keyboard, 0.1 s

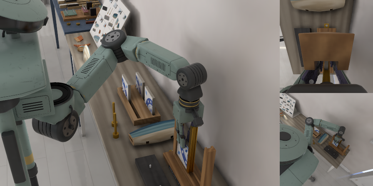R 151 779 928, -1 100 1, 95 1 30, 17. Base. Camera 916, 0 54 84, 100 0 0

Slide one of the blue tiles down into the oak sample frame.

> z11
